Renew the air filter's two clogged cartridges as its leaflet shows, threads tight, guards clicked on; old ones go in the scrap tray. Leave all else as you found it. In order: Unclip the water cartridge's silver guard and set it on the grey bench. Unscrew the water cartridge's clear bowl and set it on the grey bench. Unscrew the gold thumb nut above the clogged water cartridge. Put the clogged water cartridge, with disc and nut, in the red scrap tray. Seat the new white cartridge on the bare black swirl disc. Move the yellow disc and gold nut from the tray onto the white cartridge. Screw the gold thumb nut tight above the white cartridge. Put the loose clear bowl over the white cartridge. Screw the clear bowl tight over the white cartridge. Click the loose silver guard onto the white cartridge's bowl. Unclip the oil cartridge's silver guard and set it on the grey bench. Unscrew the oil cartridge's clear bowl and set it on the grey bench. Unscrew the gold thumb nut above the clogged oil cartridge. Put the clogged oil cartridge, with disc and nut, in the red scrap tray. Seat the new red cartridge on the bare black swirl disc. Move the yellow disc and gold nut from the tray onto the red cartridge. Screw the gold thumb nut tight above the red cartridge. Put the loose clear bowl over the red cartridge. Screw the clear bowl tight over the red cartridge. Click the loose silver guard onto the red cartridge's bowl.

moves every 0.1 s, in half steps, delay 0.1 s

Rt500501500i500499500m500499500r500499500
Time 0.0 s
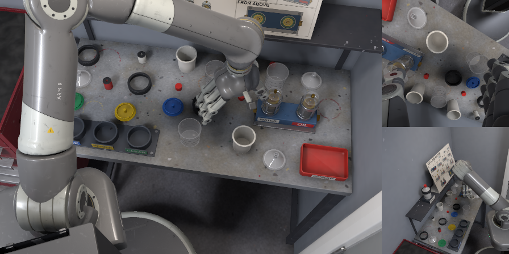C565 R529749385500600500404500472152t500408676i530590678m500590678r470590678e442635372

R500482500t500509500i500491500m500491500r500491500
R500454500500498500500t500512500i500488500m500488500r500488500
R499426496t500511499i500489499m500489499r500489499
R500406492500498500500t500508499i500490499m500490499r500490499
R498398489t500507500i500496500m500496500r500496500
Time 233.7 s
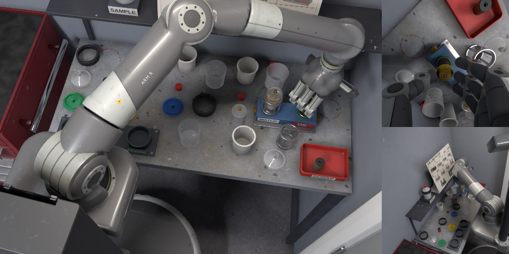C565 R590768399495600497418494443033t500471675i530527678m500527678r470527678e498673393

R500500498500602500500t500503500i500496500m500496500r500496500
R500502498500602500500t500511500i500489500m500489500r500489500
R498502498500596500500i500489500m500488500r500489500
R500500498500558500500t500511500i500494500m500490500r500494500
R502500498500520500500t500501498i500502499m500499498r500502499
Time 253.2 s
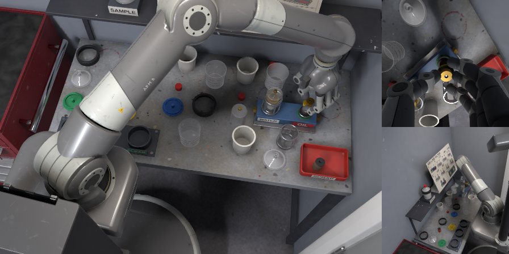C565 R589767399504600495568493427020t500479675i530512676m500523679r470513676e499657384

R495500495500396502500
R495500493502396500500
R497498493502396500500
R499498494500396502500
R499500494500396502500
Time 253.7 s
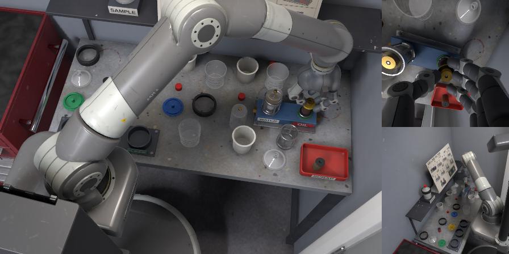C565 R589767399507600501598493519020t500480675i530512676m500523679r470513676e502649373

R499500494500396500500
R501500494500396500500
R501500494500396502500
R503500494500396502500
R503500496500396500500
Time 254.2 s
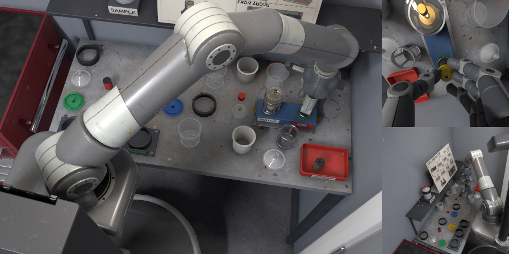C565 R589767398503600505537494593020t500480675i530512676m500523679r470513676e509647361

R503500496500396500500
R504500499500396500500m500488496r500499500
R504500499500396500500
R502498500500396500500
R502500500500396500500
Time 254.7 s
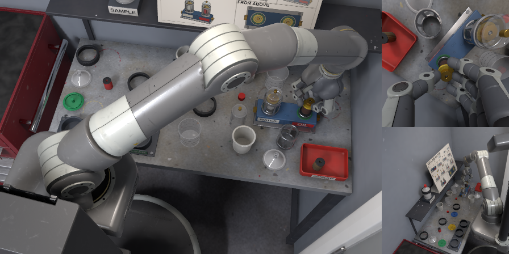C565 R590767398497600506441494581020t500480675i530512676m500523679r470513676e516650352

R502500502500396500500
R502498502500394500500
R501500504500396500500t500507498
R499500504500424500500t500503499m500494498
R496498501500466500500t500499500m500501500
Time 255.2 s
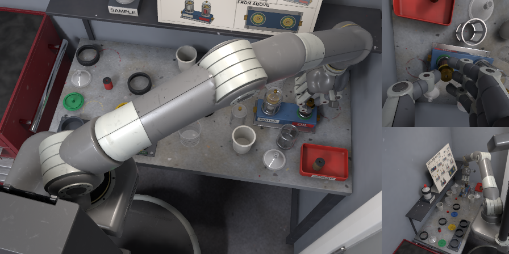C565 R590767398494600501400494496020t500479675i530512676m500523679r470513676e520656348

Rt500499500i500502500m500502500r500502500
Rt500498500i500504500m500503500r500504500
R498500500t500497500i500505500m500504500r500505500
Rt500493500i500511501m500505500r500510501
Rt500493499i500511501m500502499r500510501
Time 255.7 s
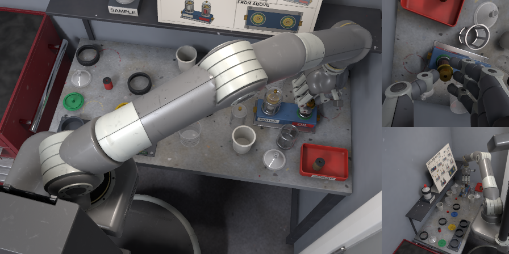C565 R590767398494600500401494489027t500475676i530516676m500526679r470517676e520656348

Rt500495500i500509501r500508501
Rt500499500i500505501r500505501
hold
hold
R500500500500528500500
R500500498498570500500
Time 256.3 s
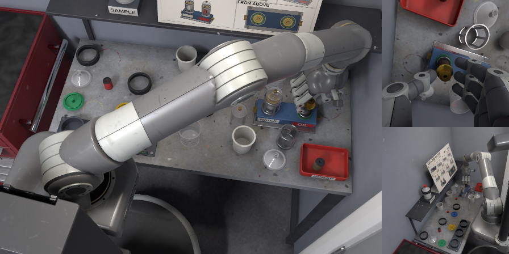C565 R590767398494600500401494489033t500471675i530526678m500527678r470526678e520656348

R498500498500596500500
R496500499500604500500
R498498500500606500500
R498498500500604500500
R498500500500604500500
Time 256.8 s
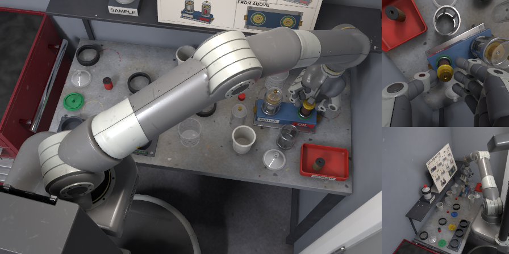C565 R590767398496600505427494568033t500471675i530526678m500527678r470527678e517652350

R498500500500604500500
R498500500500604500500
R498498500500604500500
R498498500500604500500
R498500502500604500500
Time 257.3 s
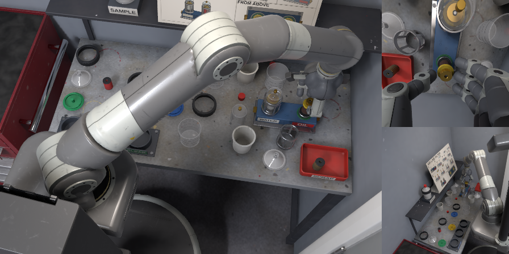C565 R590767398502600506518494598033t500471675i530526678m500527678r470527678e511648357

R498500502498604500500
R498500502498604500500
R498500502500604500500
R500500502500604500500
R500500502500604500500
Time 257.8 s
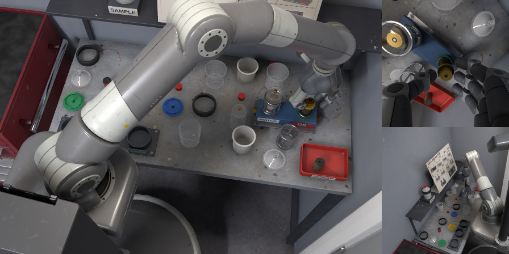C565 R589767398506600502593494537033t500471675i530526678m500527678r470527678e505648369

R500500502500604500500
R500500502500604500500
R502500502498604500500
R502500502498604500500
R502500502500604500500
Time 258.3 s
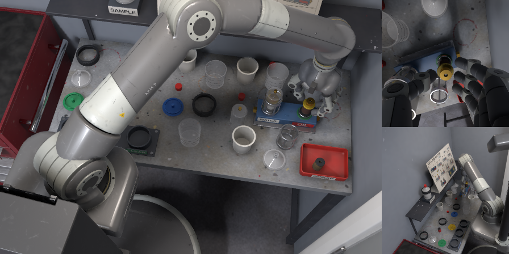C565 R589767398504600496581494441033t500471675i530526678m500527678r470527678e501654380

R500500500500604500500
R502500498500604500500
R502500500500604500500e495540528
R502500500498604500500
R500502500498604500500
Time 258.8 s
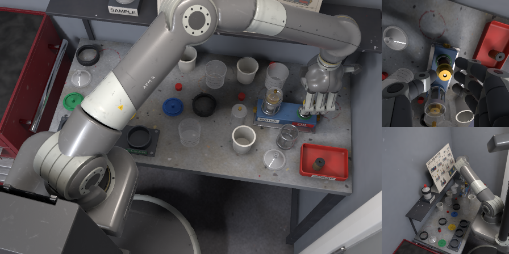C565 R590767399498600494493494400033t500471675i530526678m500527678r470527678e499664387

R500502498500604500500
R502500498500604500500
R502500498500604500500
R500500498500604500500
R498500498500604500500m500499500r500499500
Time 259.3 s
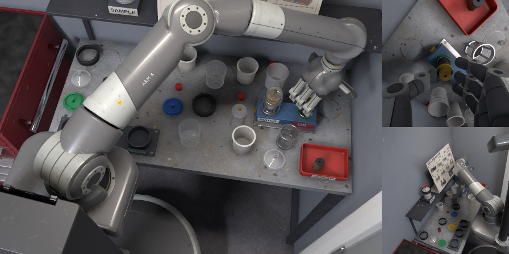C565 R590767399494600498412494453033t500471675i530526678m500527678r470527678e499672392

R500500498500604500500t500508500i500491500m500491500r500491500
R501502496500602500500t500511500i500489500m500488500r500488500
R500500498500576500500t500511500i500490500r500494500
R500500498500534500500t500500499i500502499m500500499r500501499
R502500498t500502498i500503499m500498498r500502499
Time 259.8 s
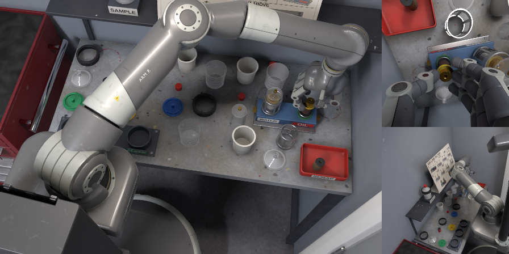C565 R590767398495600503409494542021t500477676i530517678m500522679r470518678e497678395

Rt500506496i500501499m500495497r500499499
hold
Rt500507498i500496499m500492497r500496499
hold
R500500500500470500500m500491498
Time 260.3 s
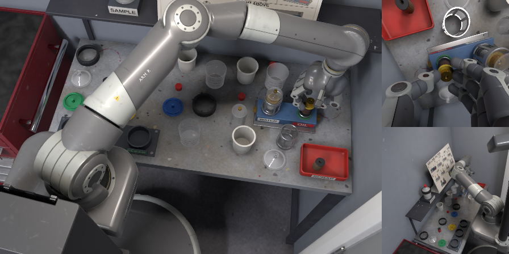C565 R590767398495600503411494544020t500479674i530517677m500523678r470517677e497679395

R500500502500426500500r500498500
R499498504500400500500i500499500
R499498504500392500500m500490497
R499500504500392500500t500507498i500499500
R497500504500392500500i500499500r500499500
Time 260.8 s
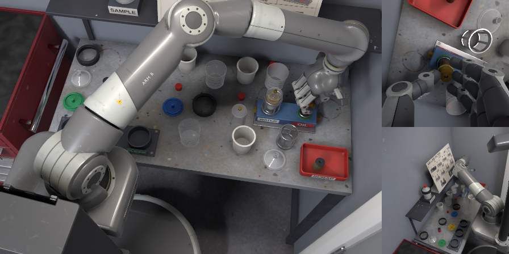C565 R590767398494600499405494468020t500479675i530516676m500523678r470515677e499674392

R497498504500392500500
R495500503500392500500i500499500
R494500501500392500500
R494500501500392500500
R494500501500392500500
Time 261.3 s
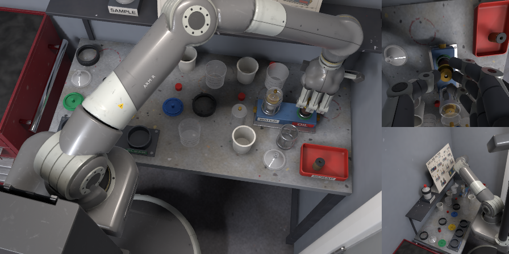C565 R590767399498600494480494402020t500479675i530514676m500522678r470514677e499666388

R494500499500392500500
R494500497500392500500
R493500497500394500500
R493500495500394502500
R495500495500392502500
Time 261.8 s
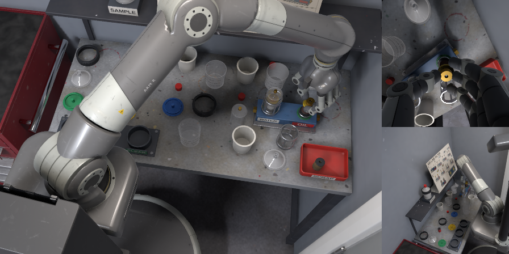C565 R589767399505600495574493433020t500480675i530514676m500523679r470514677e499656382

R497500493500392500500t500507498i500499500m500488497r500499500
R497500493500392500500
R497500493500392500500
R500500492500394502500
R501500492500394502500
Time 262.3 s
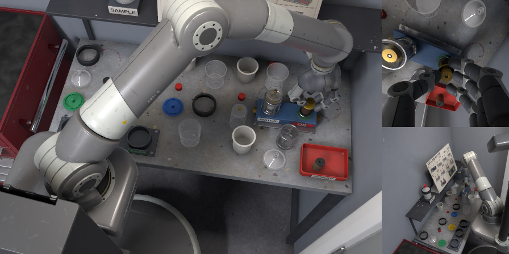C565 R589767399507600501595493531020t500480675i530514676m500524679r470513676e503648371

R501502494500396502500
R501500494500398500500
R503500494500398500500
R503500496500398502500
R505500497500398502500
